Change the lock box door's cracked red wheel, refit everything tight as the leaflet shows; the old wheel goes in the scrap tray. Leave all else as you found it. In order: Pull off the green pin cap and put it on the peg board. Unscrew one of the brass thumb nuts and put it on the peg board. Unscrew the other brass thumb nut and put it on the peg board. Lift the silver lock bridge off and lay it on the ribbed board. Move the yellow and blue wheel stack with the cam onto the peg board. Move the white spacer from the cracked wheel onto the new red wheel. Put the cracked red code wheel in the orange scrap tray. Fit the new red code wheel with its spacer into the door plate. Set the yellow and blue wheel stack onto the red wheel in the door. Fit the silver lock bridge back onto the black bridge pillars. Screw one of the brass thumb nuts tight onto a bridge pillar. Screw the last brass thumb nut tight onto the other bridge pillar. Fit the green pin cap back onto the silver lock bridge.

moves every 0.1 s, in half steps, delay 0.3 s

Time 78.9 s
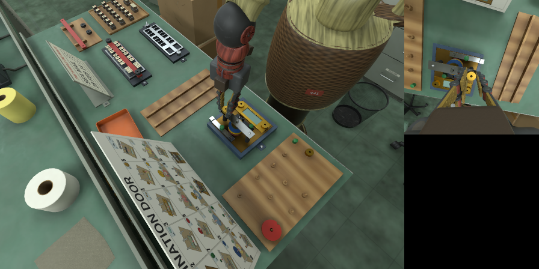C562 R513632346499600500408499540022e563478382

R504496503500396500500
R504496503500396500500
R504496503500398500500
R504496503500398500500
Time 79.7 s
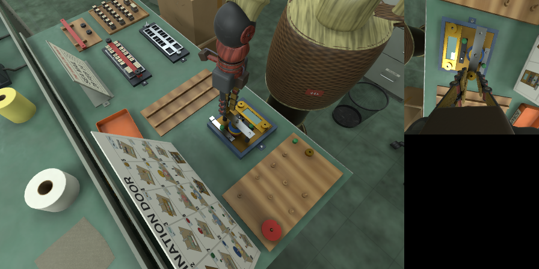C562 R513632346499600500459500409022e563478383

R502496504500404500510
R502496504500440500500
hold
hold
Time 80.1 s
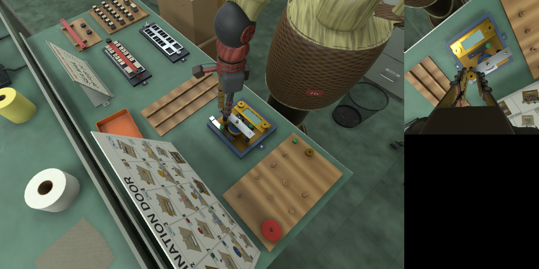C562 R513632346500600500533500406022e563478383

R501496502500500500500
hold
hold
hold
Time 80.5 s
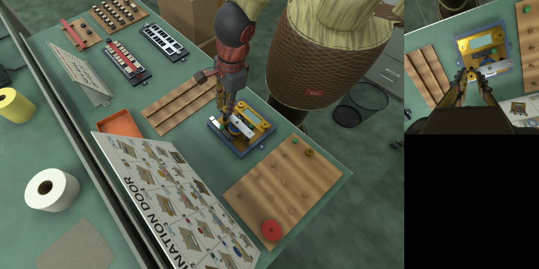C562 R513632346500600500542500409029e563478383

R503496501500508500500
R504496503500544500500
R504496503500582500500
R503498501500600500500
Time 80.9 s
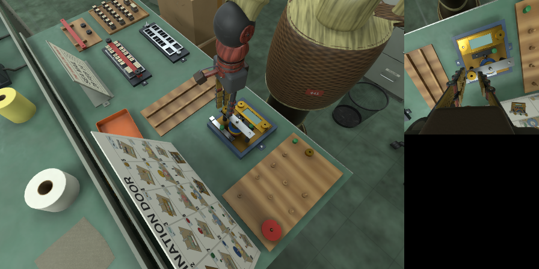C562 R513632346500600500540500408032e563478383

R503498501500602500500
R501496502501602502500
R501496502501602502500
R503496501500604500500
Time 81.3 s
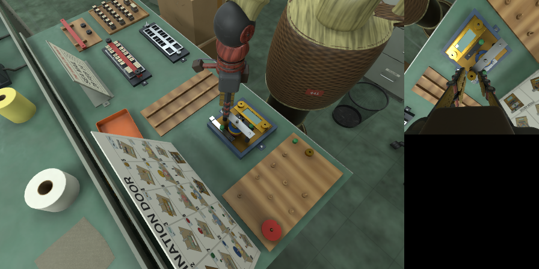C562 R513632346500600500473500404032e563478383

R503496501500604500500
R503496501500602500500
R504498503500602500500
R502498504500604500500
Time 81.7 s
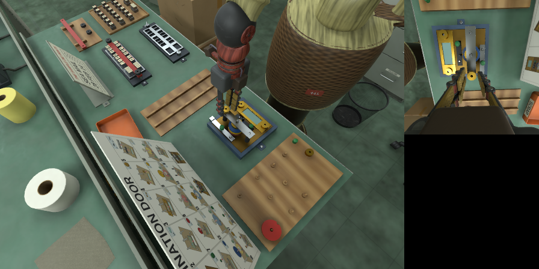C562 R513632346499600500413500451032e563478382

R501496502500604500500
R503496501500602500500
R503496501500602500500
R503496501500602500500
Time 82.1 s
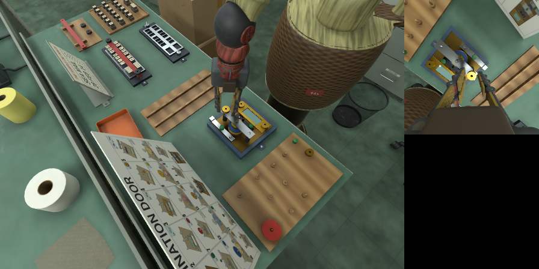C562 R513632346500600500404500527032e563478382

R503496501500604500500
R504496503500604500500
R502496504500602500500
R501498502501602502500
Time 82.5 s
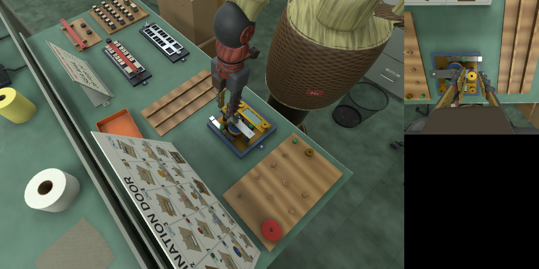C562 R513632346500600500450500587032e563478382

R503498501501602502500
R503496501500602500500
R503496501498604501500
R503496501500604500500
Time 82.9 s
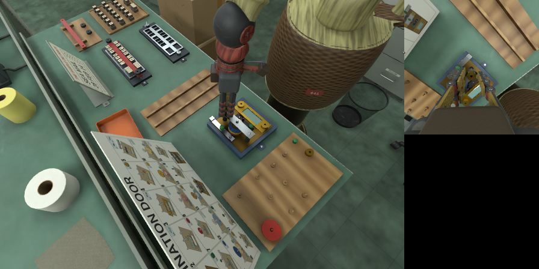C562 R513632346500600501525499597032e563478382

R504496503500602500500
R501496502500602500500
R503498501500602500500
R503498501501604502500
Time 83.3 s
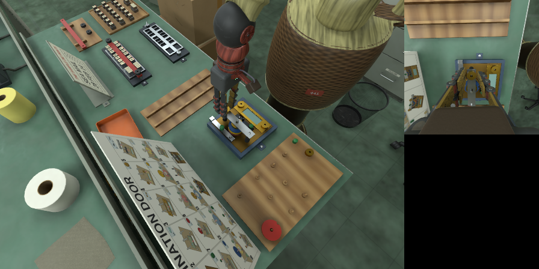C562 R513632346500600500586500551032e563478382

R503496501501604502500
R503496501500600500500
R504496503500592500468
R502496504500560500500
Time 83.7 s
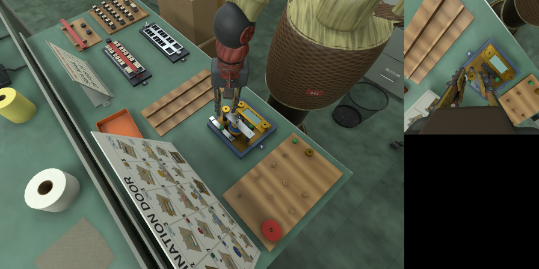C562 R513632346500600501599500485032e563478382

R501496502498524501500
hold
hold
hold
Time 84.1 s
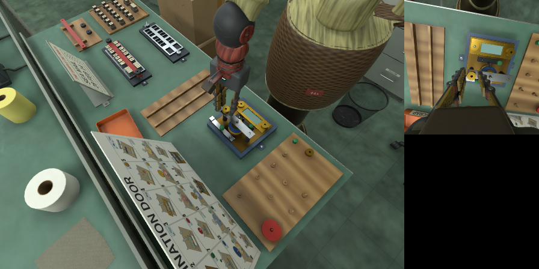C562 R513632346500600500577500436031e563478383

hold
hold
R503496501501454502500
R503496501501408502500
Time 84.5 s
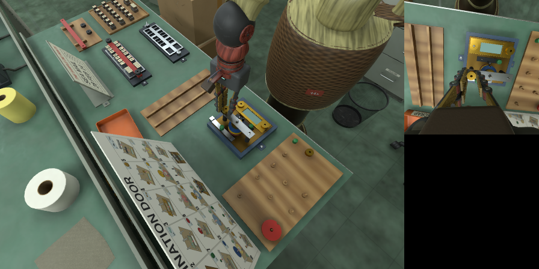C562 R513632346500600500576500435023e563478383

R503496501500390500500
R501496502500390500500
R501496502500390500500
R503496501500390500500
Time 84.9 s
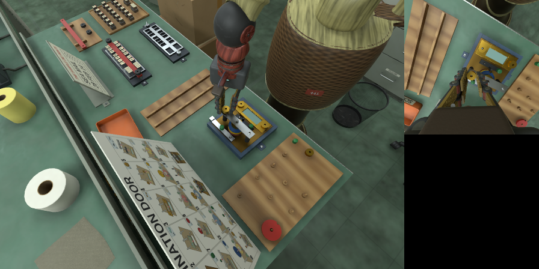C562 R513632346500600500599500485022e563478383

R503496501500390500500
R503496501500390500500
R503496501500390500500
R503496501500390500500
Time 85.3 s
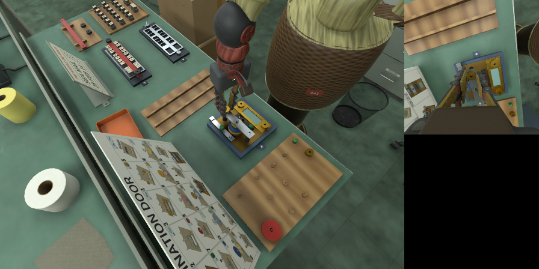C562 R513632346500600500584500554022e563478383

R503496501500390500500
R503496501499390498500
R503496501499390498500
R503496501500392500500
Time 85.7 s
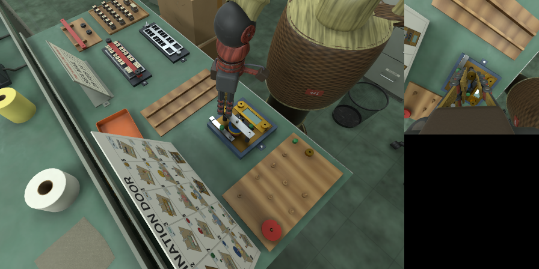C562 R513632346499600501506500600022e563478383

R503496501500390500500
R503496501500390500500
R504496500500390500500
R504496500500390500500
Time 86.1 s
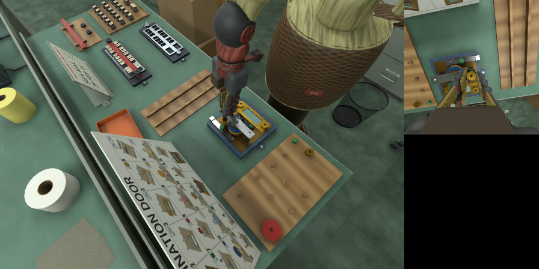C562 R513632346500600501439499579022e563478382

R503496501499390498500
R503496501499390498500
R504496503500390500500
R504496503500390500500
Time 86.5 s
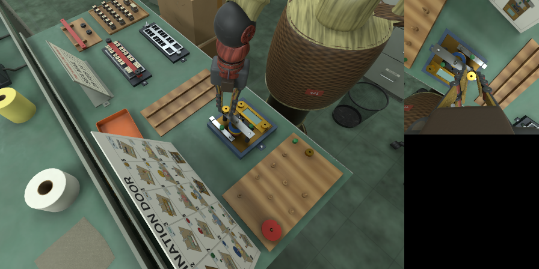C562 R513632346500600500400500497022e563478382

R504496503500390500500
R504496503500390500500
R503496501500392500500
R503494501500392500500
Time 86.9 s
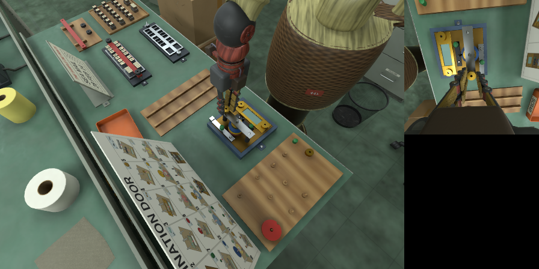C562 R513632346500600500427500431022e563478383

R504492503500392500500
R504492503500398500500
R503496501500436500500
hold
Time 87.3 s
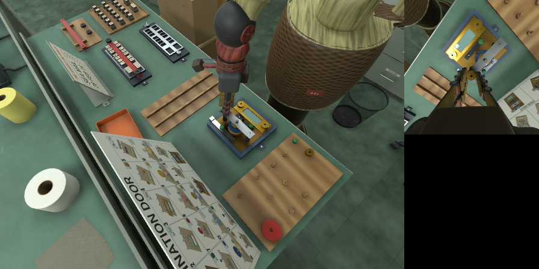C562 R513631346500600500511500401022e564477383

R501496502
hold
hold
hold
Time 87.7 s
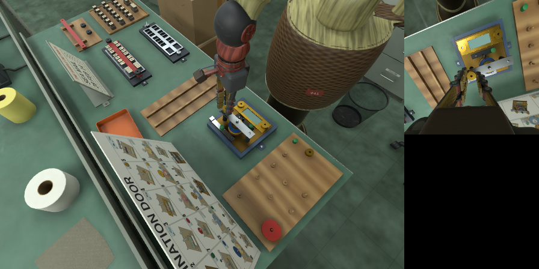C562 R513631346500600500538501408022e564478383

R503486501
R508474498
R529464486500508500500
R554464473500516500500
R576476456500522500500
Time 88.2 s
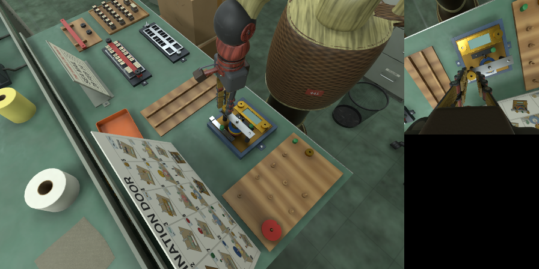C562 R513630346500600500538500407022e565476384

R592492447499526498500
R596504445499526498500
R596508445499526498500
R596510445499526498500
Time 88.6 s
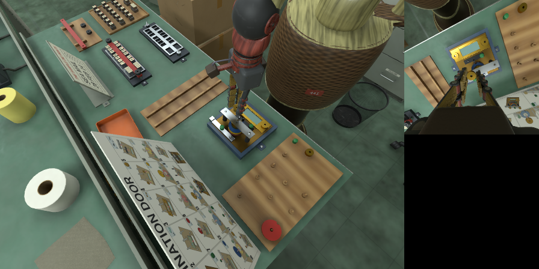C562 R526624339499600501526501403022e575472382

R596512447499526498500
R596512447499526498500
R596512445497526499500
R593514445497528499500
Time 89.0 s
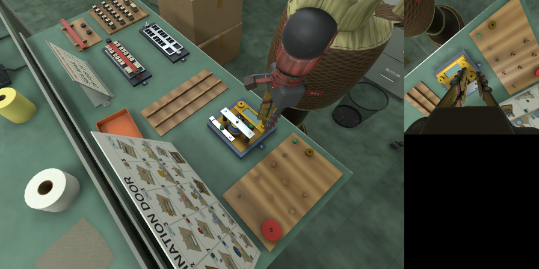C562 R544626328499600501508501400022e582472377

R594516446499528498500
R592524447498526496500
R588534449498526496500
R573552458499526498500
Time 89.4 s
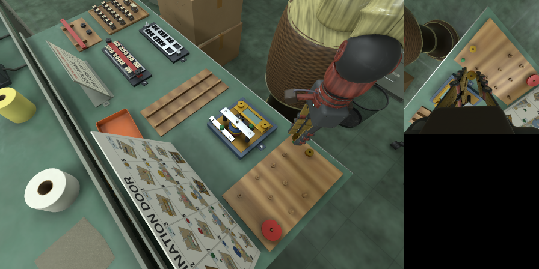C562 R568630315498600501486501401022e592475368

R555564467497522499500
R530560484497516499500
R507546496
R497526504499504498500
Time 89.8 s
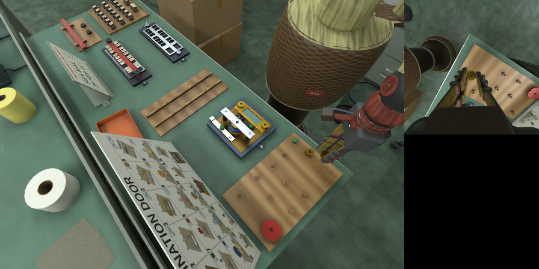C562 R586640305499600501467501406022e598482356

R497510504499502498511
R498502501
hold
hold
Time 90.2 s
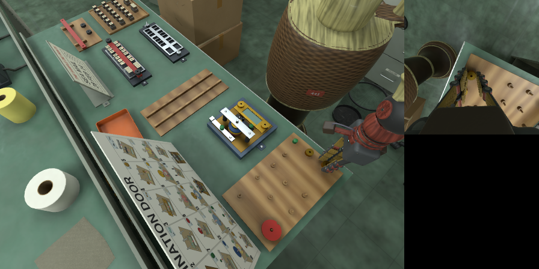C562 R588648303499600501462500408022e598487352

hold
hold
hold
hold
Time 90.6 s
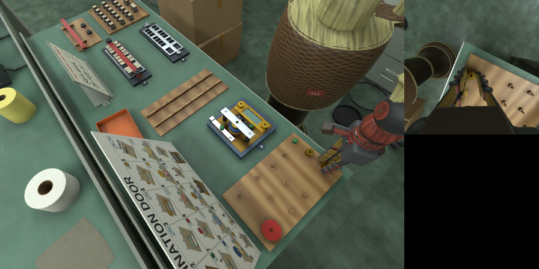C562 R588649303500600501462500408030e598487351

hold
hold
hold
R496498505
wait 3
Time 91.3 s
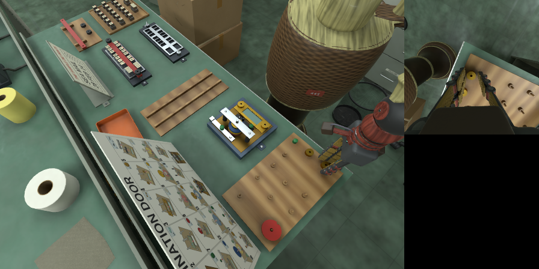C562 R588649303500600500462500408033e598487351

R498486501
R498472501
R499462503
R497454504500500500504
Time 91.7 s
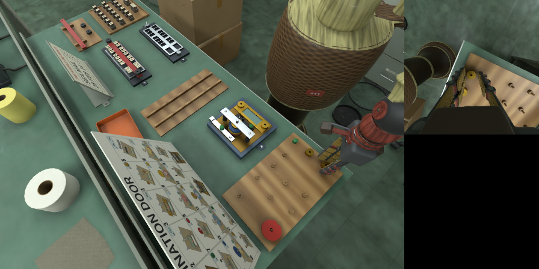C562 R588648303500600501462500408033e598487352

R485444510500506500500
R467438518500512500500
R441442530500516500500
R423452542500518500500
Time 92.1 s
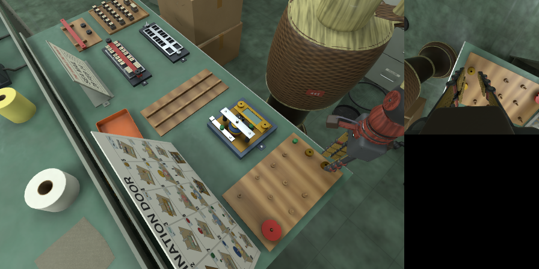C562 R587639304499600500460500408033e598480358

R411466546500518500500
R408476548502518499500
R406482549503518501500
R406484549501518502500
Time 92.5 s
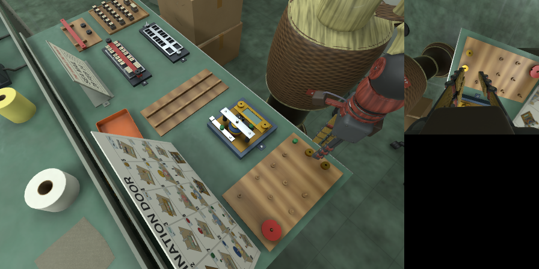C562 R574629310500600499450499413037e595475366

R406486549501518502500
R406486549501518502500
R406490549501518502500
R406494549501518502500
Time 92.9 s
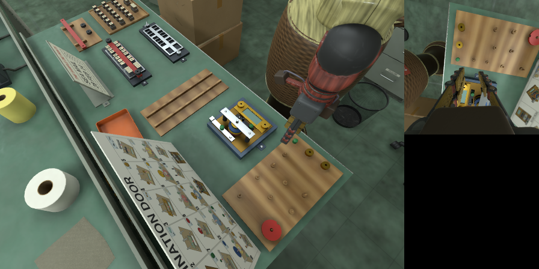C562 R551626322501600500437500422037e584472375

R412502548501518502500
R419510544502516504500
R444518531502512504500
R468522517
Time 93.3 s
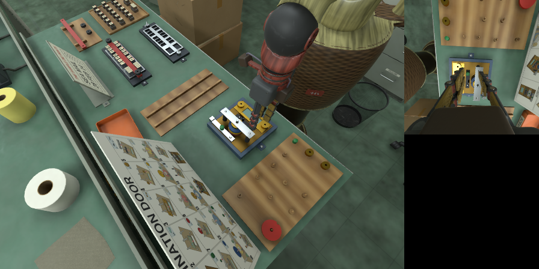C562 R530625332501600500427500432037e575473379

R488518507501502502500
R499510503
hold
hold
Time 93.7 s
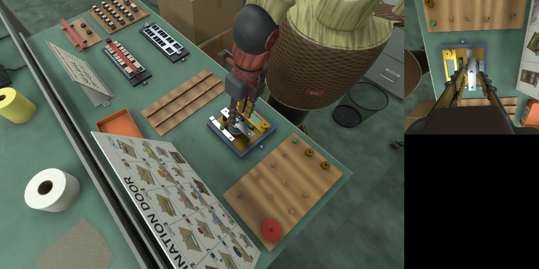C562 R521629336501600500423501436037e568476379

hold
hold
hold
R504498500
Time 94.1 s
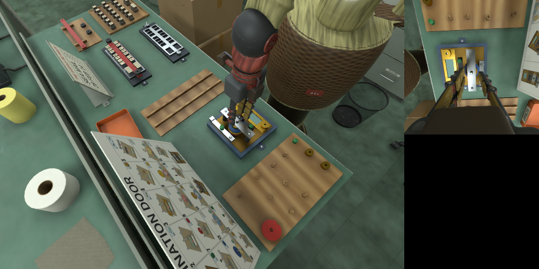C562 R522630336500600500423500436037e568477379

hold
hold
hold
R504504503
R504514503
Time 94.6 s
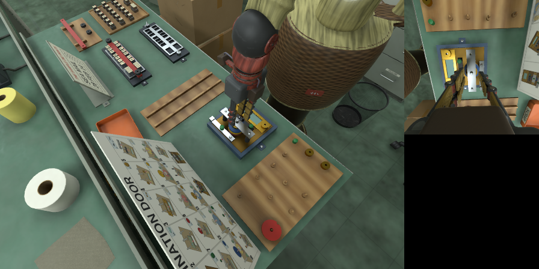C562 R522630336500600500423500436037e568477378

R503516501
R501512502
R501506502
R503500501500500500463
R503498501
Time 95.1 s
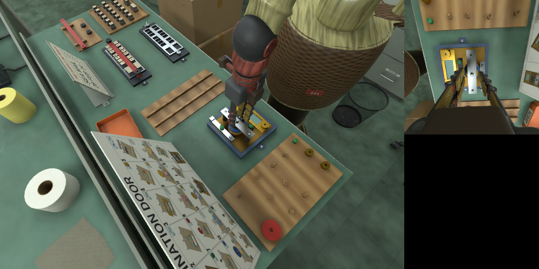C562 R522633336500600500423500436037e567479377

hold
hold
R501498502
hold
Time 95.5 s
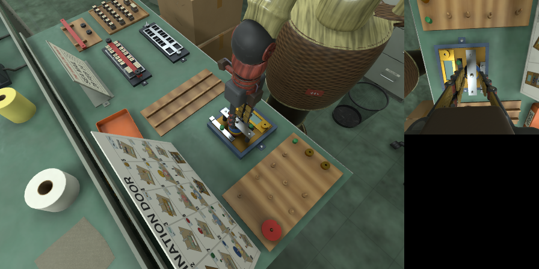C562 R522634336500600501423501436037e566479377

hold
Re485490485
hold
hold
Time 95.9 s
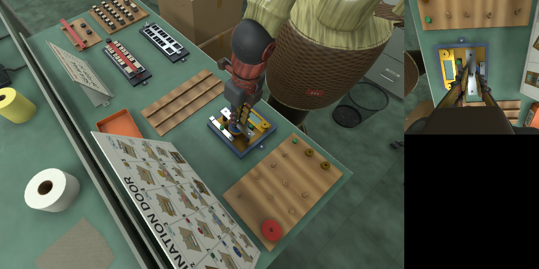C562 R522634336500600501423501436009e566479376

R506498503500500500500
hold
hold
R508498507
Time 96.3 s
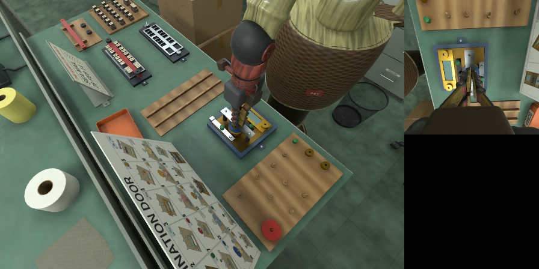C562 R521634335500600500423500436000e566478376

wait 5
R508496507502500499531
hold
R508492507
R508488507
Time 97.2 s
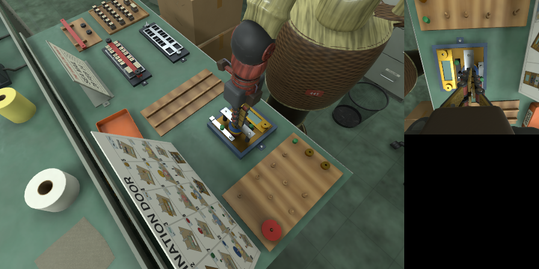C562 R521634335499600500423499436000e566478376

R508482507
R506476503
R505474504
R505476504
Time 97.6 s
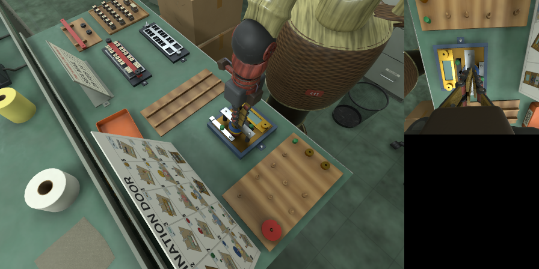C562 R522633336499600500423500436012e566478377

hold
hold
R504490503
hold
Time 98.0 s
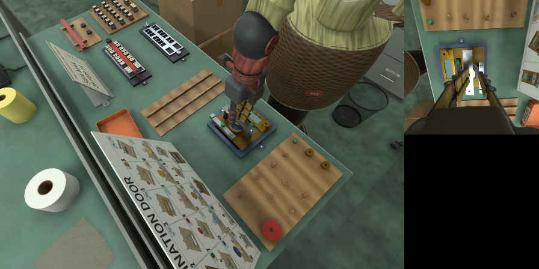C562 R522631336499600500423499436035e568476378

hold
hold
hold
hold
